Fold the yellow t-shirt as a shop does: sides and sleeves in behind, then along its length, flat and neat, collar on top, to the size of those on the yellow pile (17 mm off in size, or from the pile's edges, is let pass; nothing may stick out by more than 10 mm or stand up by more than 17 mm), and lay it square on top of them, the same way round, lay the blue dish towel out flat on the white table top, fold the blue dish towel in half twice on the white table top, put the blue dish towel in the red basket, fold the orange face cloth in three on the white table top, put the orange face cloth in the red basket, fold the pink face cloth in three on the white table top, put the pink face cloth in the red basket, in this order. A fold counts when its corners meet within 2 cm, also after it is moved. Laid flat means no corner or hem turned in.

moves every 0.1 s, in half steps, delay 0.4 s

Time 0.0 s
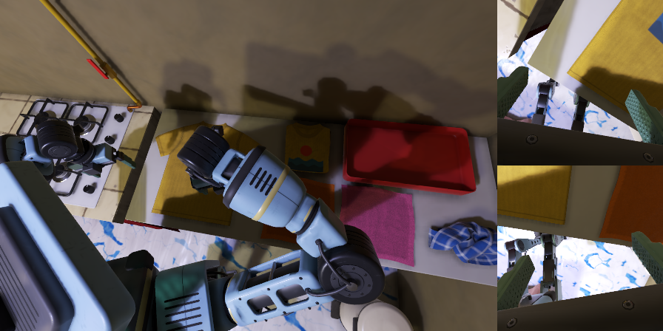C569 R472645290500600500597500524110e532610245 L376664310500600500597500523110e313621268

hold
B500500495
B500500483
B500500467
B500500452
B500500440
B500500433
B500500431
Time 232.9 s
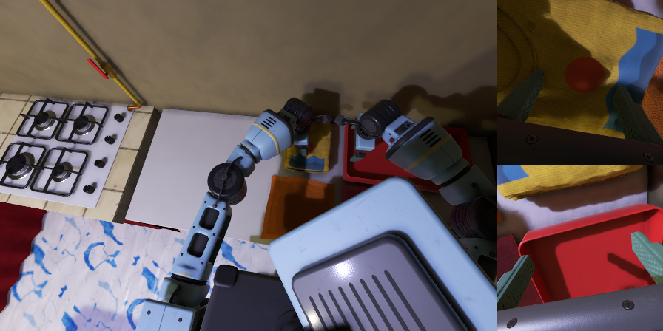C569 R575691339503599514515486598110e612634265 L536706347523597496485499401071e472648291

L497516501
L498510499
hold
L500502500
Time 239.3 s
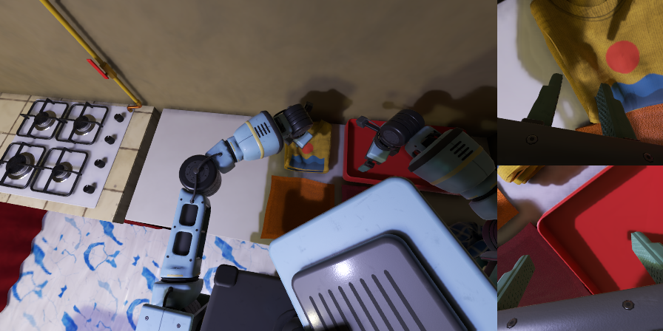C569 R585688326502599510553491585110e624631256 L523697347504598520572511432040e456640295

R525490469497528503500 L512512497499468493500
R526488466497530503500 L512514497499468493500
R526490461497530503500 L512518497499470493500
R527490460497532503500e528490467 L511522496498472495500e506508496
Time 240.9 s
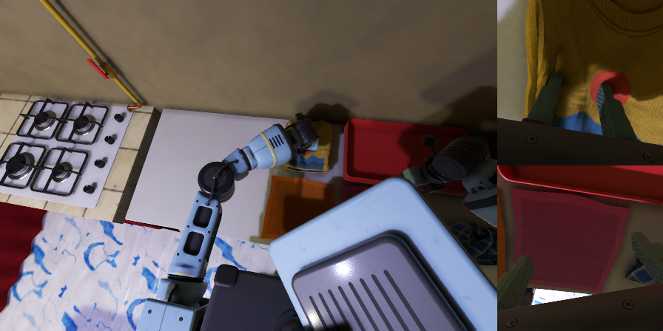C569 R604681296500600500598500520110e644629232 L530715346504598520599500484040e464650293

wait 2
L500488500500500500540
L499470497500500500540
L499452493500500500540e489468504
L498444486500500500540
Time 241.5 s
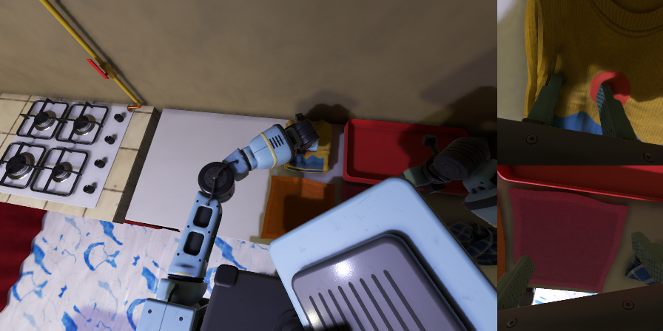C569 R604681296500600500598500519110e644629231 L530715346504598520599500484040e464650293

L498444475496500500533
L496448465493500501500
L495452458493500501500
L495456452490500502500
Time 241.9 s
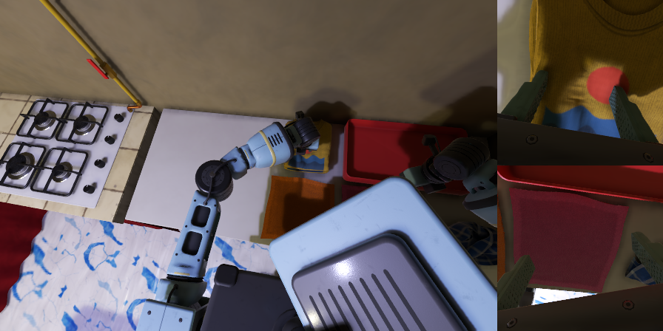C569 R604681296500600500598500519110e644629231 L530711345503598520599500484070e463647294

L494460449490498502500
L494464449490500502500e487472501
L494472460491500500500e487478501
L497478472493500501500
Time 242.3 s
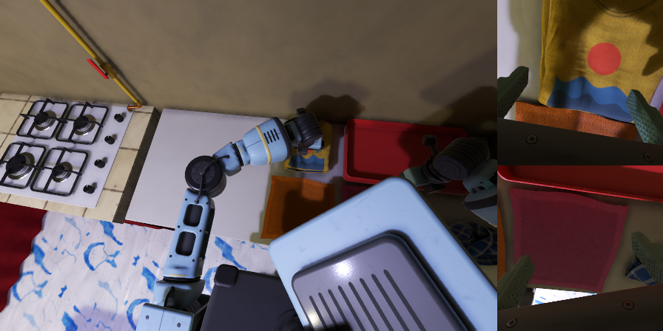C569 R604681296500600500598500519110e644629231 L529698338503598517599500484110e458641295

L498492484
hold
L500500500
hold
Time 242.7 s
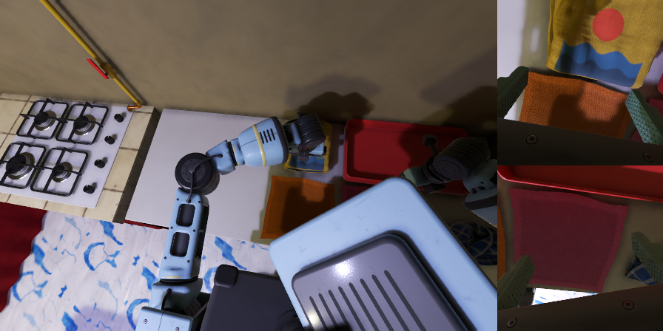C569 R604681296500600500598500519110e644629231 L528690328502599511599500484110e455636295

hold
R512502488499504502500
R527502475500508500500
R541504462500510500500e524504452
R550504452500512500500e527506440
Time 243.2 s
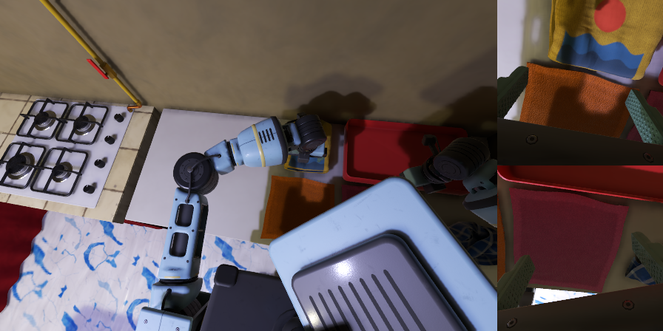C569 R604681296500600500598500519110e644629231 L527689326501600509599500484110e455635295

R554504448500514500500e528512434
R554504448500514500500e524514432
R555504450500514500500
R556506449500514500500
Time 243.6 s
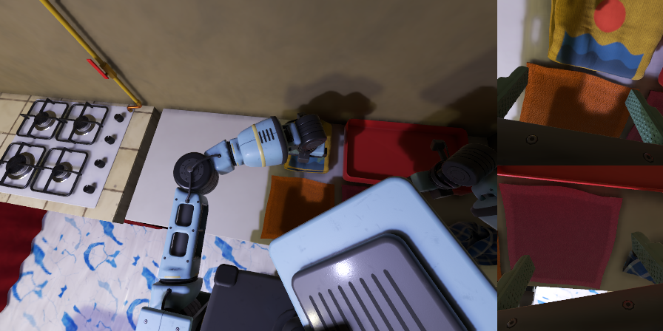C569 R608681293500600500599500516110e648630225 L528689326501600509599500484110e455635295

R557506451500514500500
R557510451498514499500
R556512453498512499500
R558514454500510500500
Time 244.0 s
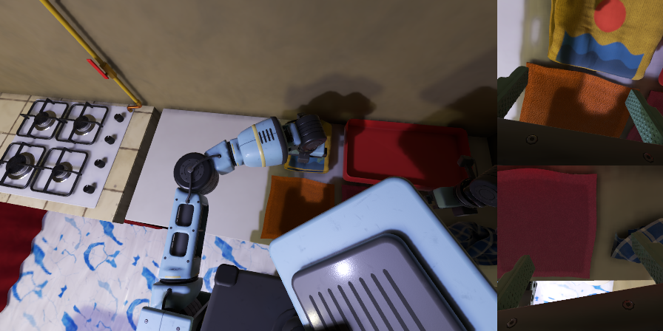C569 R621683280500600500600500504110e653633211 L527689326501600509599500484110e455636295

R559516456500510500500
R561518457498510499500
R560518459498508499500
R558520463500506500500
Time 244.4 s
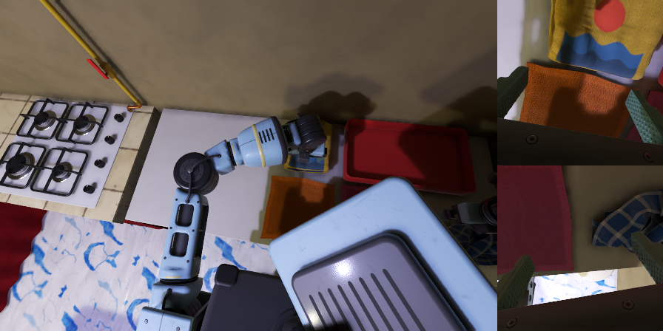C569 R633684270500600500600500494110e655638197 L528689326501600509599500484110e455635295

R546516470500506500500
R531512479
R518506490
hold
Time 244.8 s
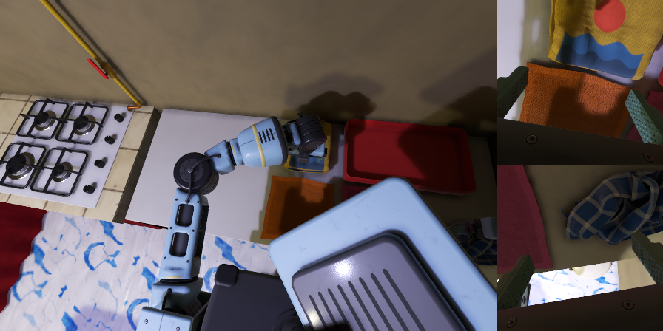C569 R646688260500600500599500487110e655642185 L528689326501600509599500484110e455636295

hold
hold
hold
R498502499504496495460
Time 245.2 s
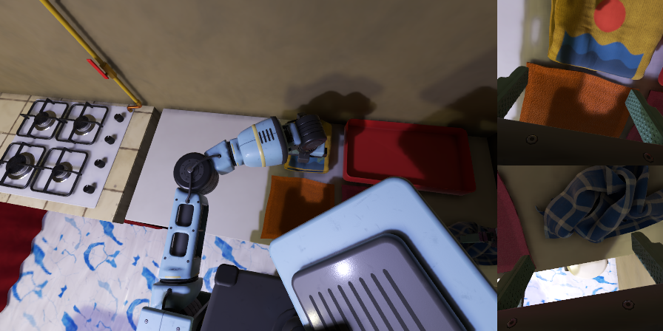C569 R653691255499600500599500485110e655644179 L528689326501600509599500484110e455636295

R496504498506488492460
R497506497509482489460
R497508497513478486460
R495508496514476484465
R495508496514474484500
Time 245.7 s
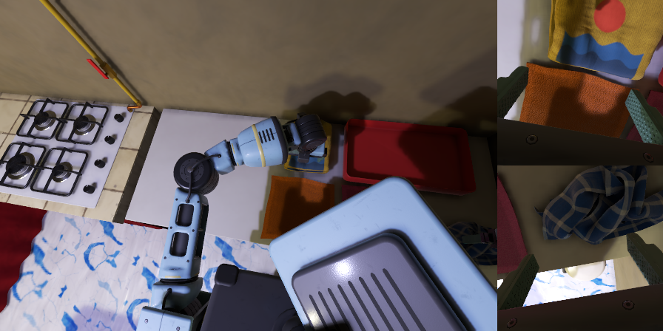C569 R653691255502600502599498487093e655644179 L528689326501600509599500484110e455635295

R496508498515474482500
R496510498515476482500
R496510498512476483500
R499510497511476481500e488514468
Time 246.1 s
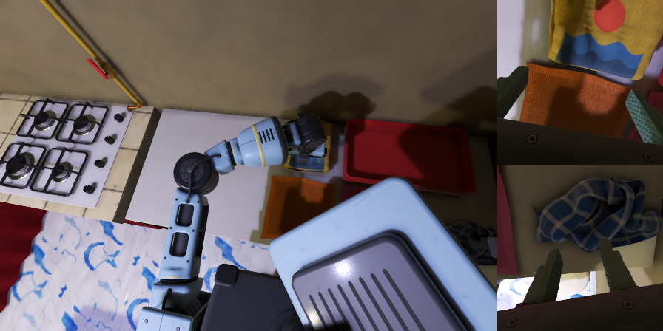C569 R652693255510599510599490501042e653646173 L528689326501600509599500484110e455636295

R502512501512478479500e489512471
R505514502510480478500e490508478
R509518504507482475500e493508481
R512516508508484473500e495502487
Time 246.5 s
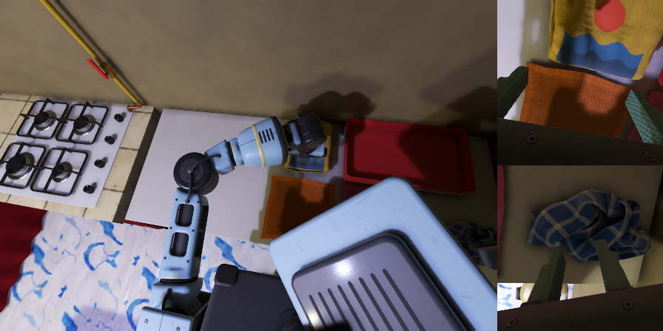C569 R652695254521595524595474519036e651647166 L528689326501600509599500484110e455636295

R514518508506486472500e498496495
R516518507504488471500e500496500
R517518510502490470500e504496506
R517520510503490469500e504496511
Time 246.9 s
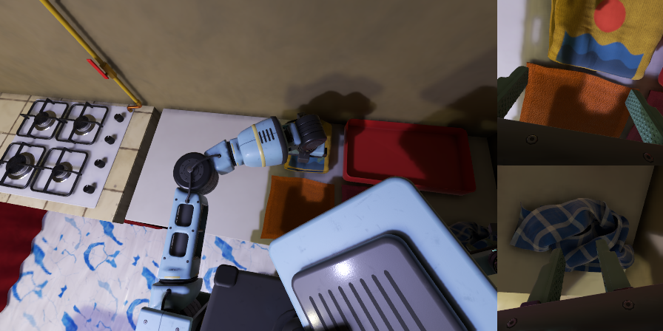C569 R653698255534588534585456530036e649650161 L528689326501600509599500484110e455635295

R518520513503490469500e506496516
R518518513502492470500
R516514509502494477500
R511510505503496484500
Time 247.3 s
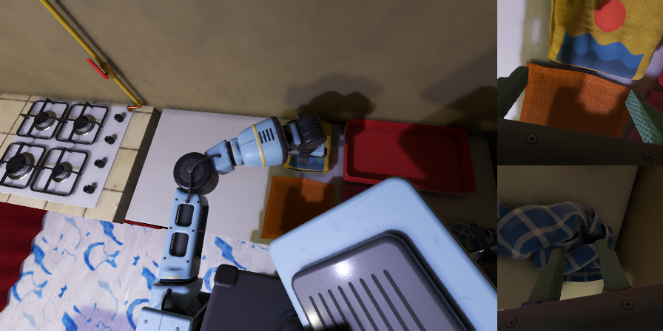C569 R656702256547579539572440535036e649649161 L528689326501600509599500484110e455635295

R505504502502498490500
hold
hold
hold
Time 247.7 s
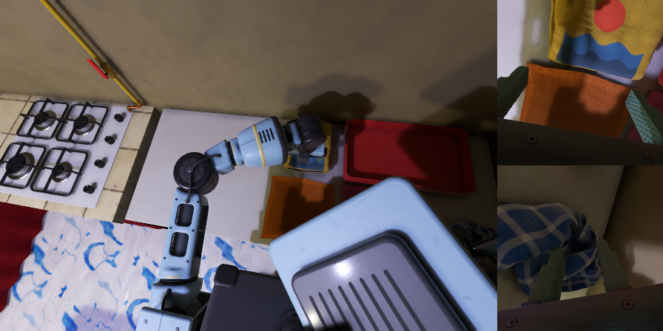C569 R661706259561566544554425538036e651648165 L528689326501600509599500484110e455635295

R504506502500500500492
R508510506
R513516510
R515518511
R517520512
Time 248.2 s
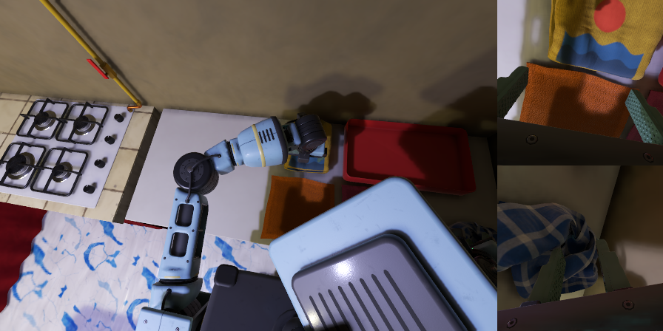C569 R661706259562564545552423538036e651648166 L528689326501600509599500484110e455635295

R517520512
R517520512
R516520514
R518520515
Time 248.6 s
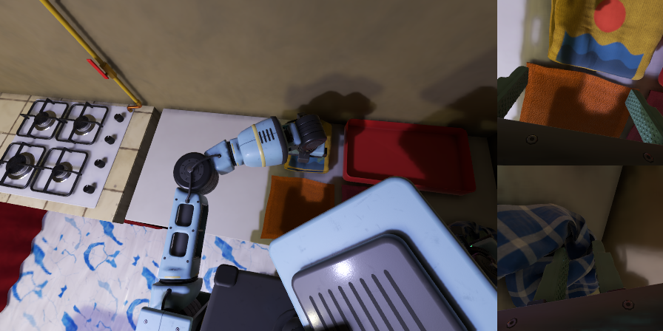C569 R664710261562564545552423537028e652647168 L528689326501600509599500484110e455635295

R517518512
R514514508
R510510507
hold
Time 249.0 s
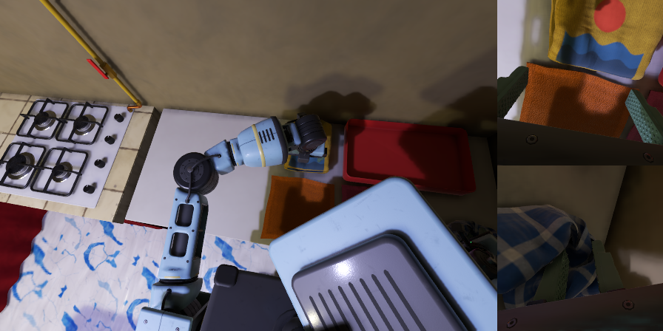C569 R668714264562564545552423538028e653647172 L528689326501600509599500484110e455635295

hold
R500500500499500502500
hold
hold
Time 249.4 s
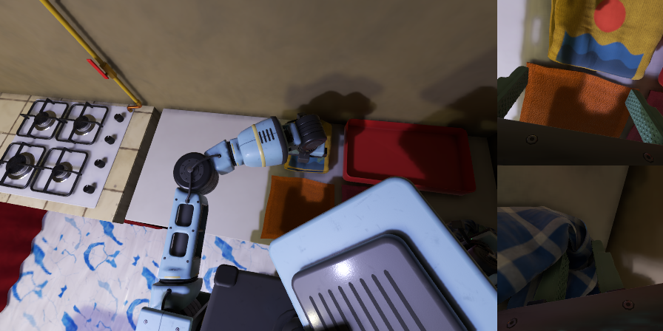C569 R670717266563564545552423537028e654647175 L528689326501600509599500484110e455635295

R500500500500500500494
hold
R500500500500500500494
hold
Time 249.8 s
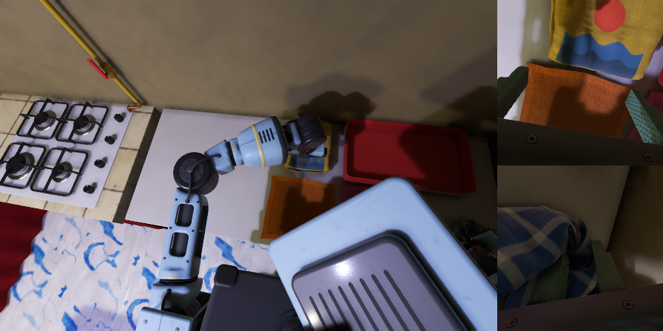C569 R670717266562565545552424538028e654647175 L528689326501600509599500484110e455635295

R500500500500500500494
hold
R500500500500500500497
hold
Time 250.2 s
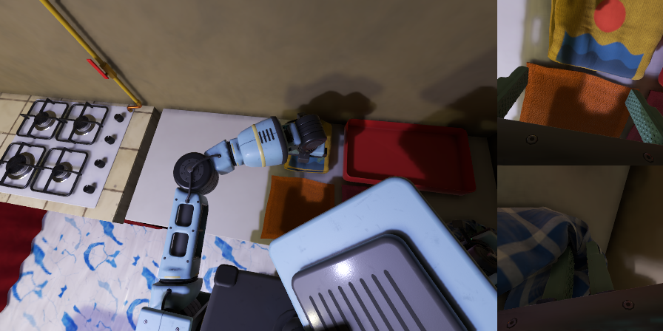C569 R670717266562565545552424538016e654647175 L528689326501600509599500484110e455635295

R500500500500500500497
hold
hold
hold
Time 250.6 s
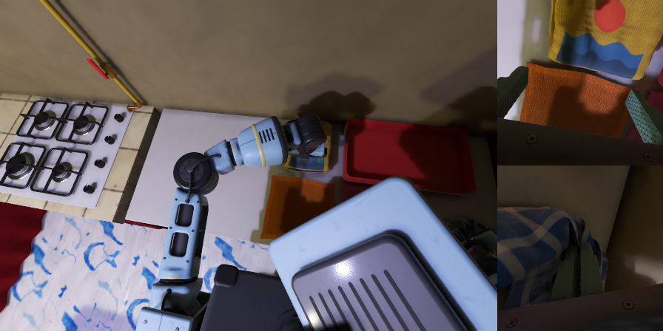C569 R670717266562565545552424538004e654647175 L528689326501600509599500484110e455635295

hold
R500500500500500500504
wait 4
R498488499
R496476498
R496464498500498500500
R496454500499498502500
R493452501496496505500
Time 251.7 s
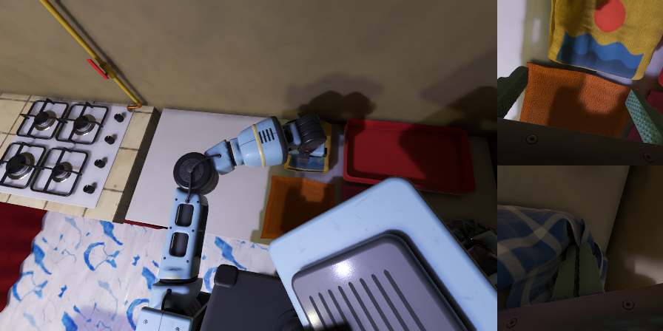C569 R670717266562565545552424538002e654647175 L528689326501600509599500484110e455635295

R492452503494494504500
R491452505495492506500
R490454507495492506500
R489454506493492506500
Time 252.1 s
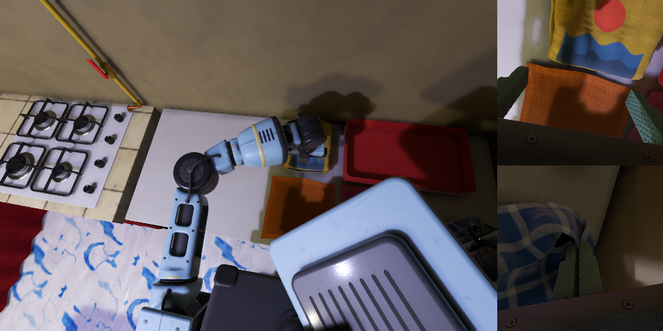C569 R669708266561566545553424539002e653647171 L528689326501600509599500484110e455635295

R488454508492492507500
R490454507492492507500
R490454507494492508500
R489452506494492508500
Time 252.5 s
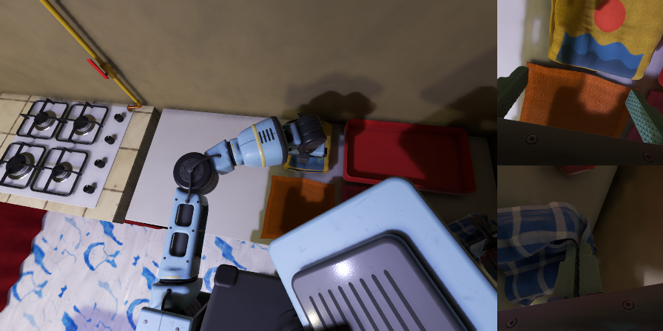C569 R667698267555570546554429545002e652646168 L528689326501600509599500484110e455635295

R489454506492492507500
R491464505493494506500
R496476505497496503500
R499488502499498502500
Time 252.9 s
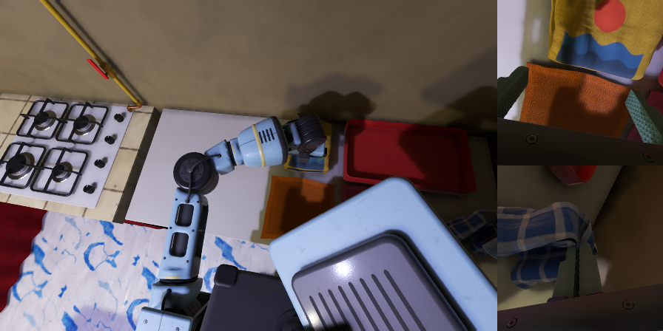C569 R665688268548575545555434552002e652646168 L528689326501600509599500484110e455635295

hold
hold
hold
hold
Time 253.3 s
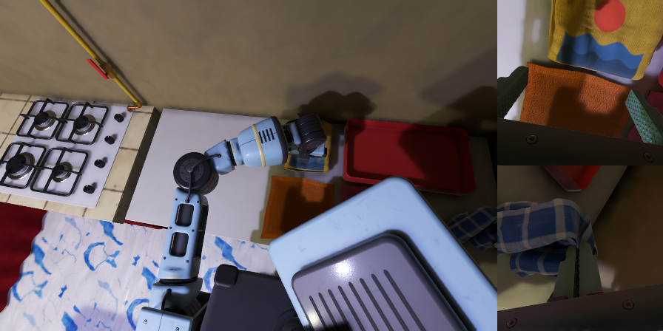C569 R663681269543579544554438557002e653645170 L528689326501600509599500484110e455635295

hold
hold
hold
hold
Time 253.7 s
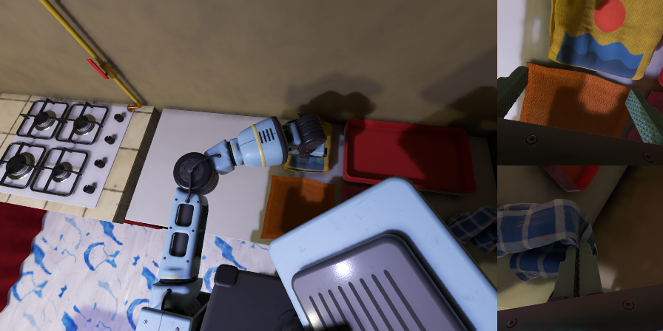C569 R663681269543579544555438557002e653645170 L528689326501600509599500484110e455635295

hold
hold
hold
R499482502
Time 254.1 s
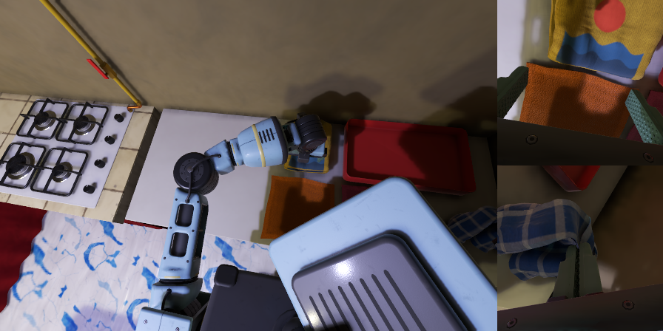C569 R663681269543579544555438557002e653645170 L528689326501600509599500484110e455635295

R498460504501498498500
R497440503501496498500
R496428505503494499500
R498420505503494497500e502498514
R498420505502494496500e504498521
R498420505502494496500
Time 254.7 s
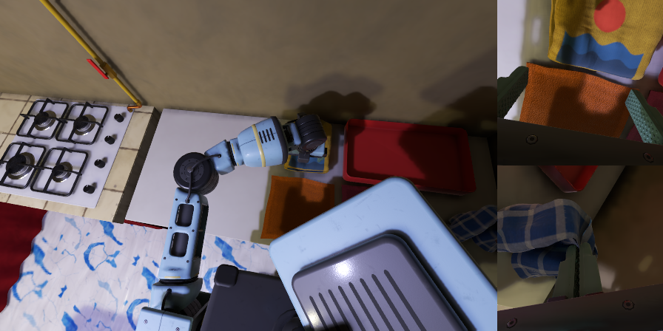C569 R663677269543578545554438557002e653645170 L528689326501600509599500484110e455635295

R498420505503494497500
R498420505503494499500
R496420505503494499500
R496420505503496497500
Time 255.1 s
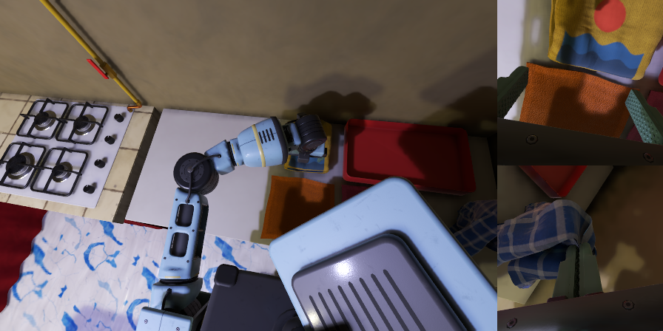C569 R662661270542577548550436558002e653644173 L528689326501600509599500484110e455635295

R498422505504496495500
R497420507504494495500
R498420505503494497500
R496420505505494498500e499472532
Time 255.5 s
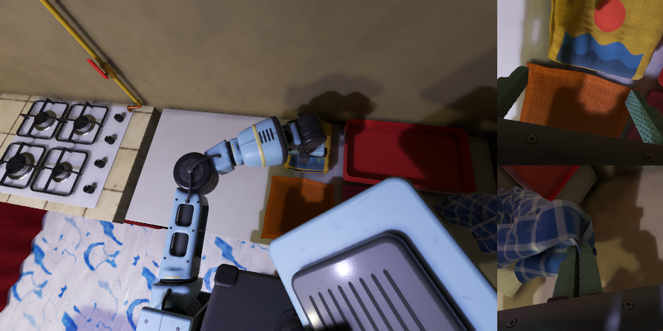C569 R661643271540575552547434559002e655641179 L528689326501600509599500484110e455635295

R496422505506494496500e498470530
R498420505504494495500e497466531
R498420505504494495500
R495420506506494496500
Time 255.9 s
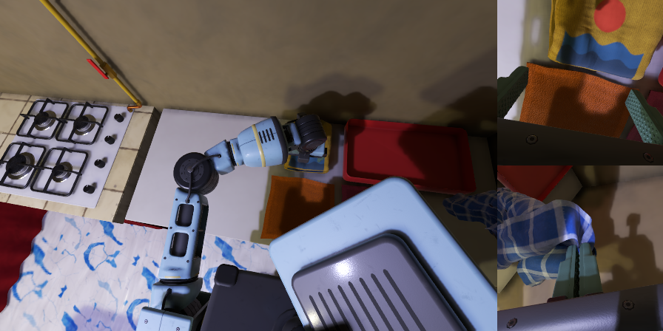C569 R661626272540573556543431559002e655636187 L528689326501600509599500484110e455635295

R496422505506494496500
R498420505506492496500
R498422505506494496500
R498438505506496496500
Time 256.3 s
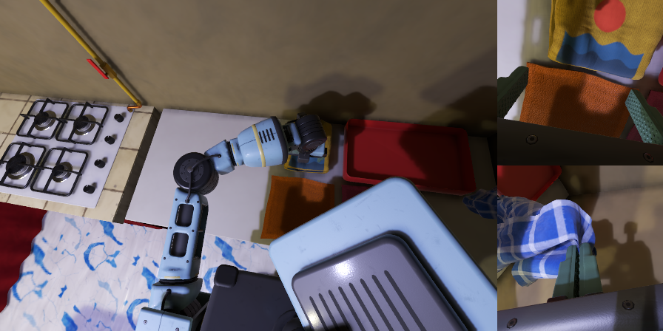C569 R660609273539570560538428558002e655629194 L528689326501600509599500484110e455635295

R497458503503496497500
R499478502
hold
hold
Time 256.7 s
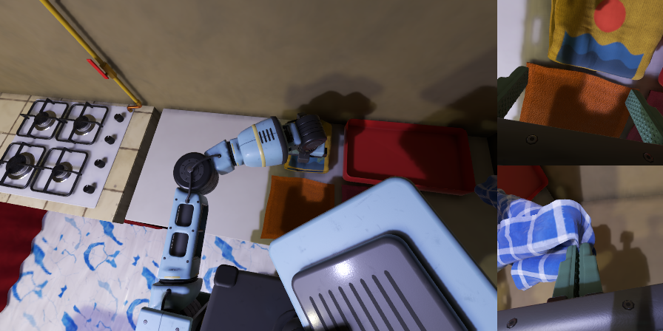C569 R659592275537566565533425557002e652621201 L528689326501600509599500484110e455635295

hold
hold
hold
R500500500501500498500
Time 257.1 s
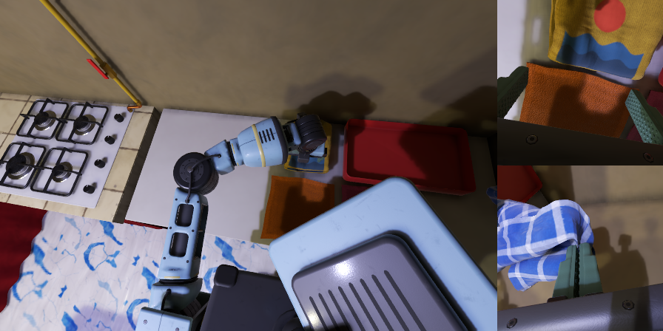C569 R659586275537565567531424557002e651618204 L528689326501600509599500484110e455635295

hold
hold
hold
hold
